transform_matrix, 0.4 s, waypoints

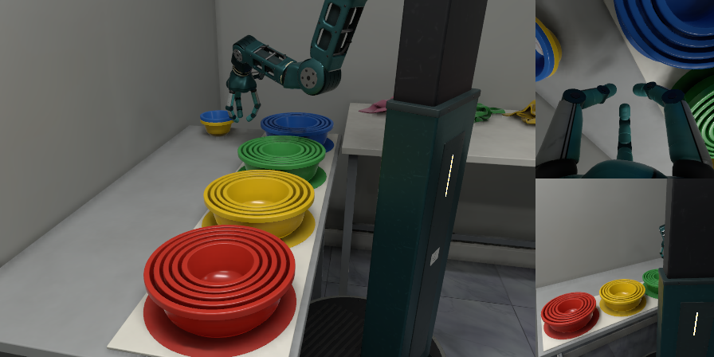R 524 -49 114, 8 -5 -100, -85 51 -10, 30, tips 0 -23 152, 20 12 152, -20 12 152. Base. Camera -461 904 495, 62 -67 -40, -74 -67 -1
matrix: -0.514 -0.854 0.080 0.524 -0.858 0.512 -0.051 -0.049 0.003 -0.095 -0.995 0.114; gripper: 0.030; thumb: 0.000 -0.023 0.152; index: 0.020 0.012 0.152; middle: -0.020 0.012 0.152
base: 0.000 0.000 0.000

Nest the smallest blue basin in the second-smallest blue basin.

matrix: -0.317 -0.944 0.090 0.652 -0.949 0.315 -0.027 -0.096 -0.003 -0.094 -0.996 0.103; index: 0.019 0.011 0.152
